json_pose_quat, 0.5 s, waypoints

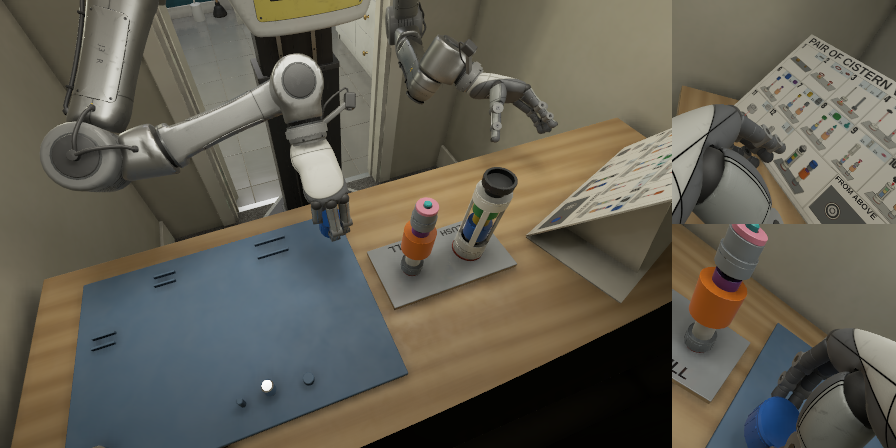R 467 -84 110, 0 0 -100, 100 -2 0, 40, tips 14 21 134, 26 77 136, 7 77 136, -11 44 63. L 399 361 133, 89 -6 -46, -7 -100 0, 104, tips 9 10 133, 25 -112 135, 6 -113 135, -11 -113 131. Base. Camera 845 -191 600, -59 18 -79, 33 94 -3
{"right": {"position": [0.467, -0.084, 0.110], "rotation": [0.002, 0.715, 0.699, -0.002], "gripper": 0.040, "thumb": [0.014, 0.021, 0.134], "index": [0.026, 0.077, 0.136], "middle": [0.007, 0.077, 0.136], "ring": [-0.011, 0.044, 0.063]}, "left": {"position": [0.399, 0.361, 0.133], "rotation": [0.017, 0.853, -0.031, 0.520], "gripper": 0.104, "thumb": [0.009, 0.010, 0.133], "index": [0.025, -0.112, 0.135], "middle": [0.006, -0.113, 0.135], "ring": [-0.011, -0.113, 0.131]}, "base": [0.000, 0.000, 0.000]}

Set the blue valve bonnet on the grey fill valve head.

{"right": {"position": [0.529, -0.049, 0.183], "rotation": [0.001, 0.472, 0.882, 0.001], "gripper": 0.026, "thumb": [0.014, 0.036, 0.131], "index": [0.025, 0.070, 0.134], "middle": [0.007, 0.071, 0.133], "ring": [-0.011, 0.047, 0.060]}, "left": {"rotation": [0.019, 0.853, -0.030, 0.520], "middle": [0.007, -0.113, 0.135]}, "base": [0.000, 0.001, -0.001]}
